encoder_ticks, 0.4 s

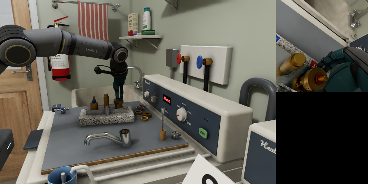R joints 11 50 39 59 -7 61 -54, 588 158 97, -5 -15 -99, 36 92 -16, 46, tips 12 10 105, 20 69 106, 5 69 106. Torso joints 579. Base. Camera 414 -615 335, 31 92 -25, 95 -32 0
2171,2618,2492,2718,1967,2744,1431,46,12,10,105,20,69,106,5,69,106,579,0,0,2048

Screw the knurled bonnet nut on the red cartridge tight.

2162,2694,2533,2603,1962,2864,1265,47,12,10,105,20,69,106,5,69,106,579,0,0,2048
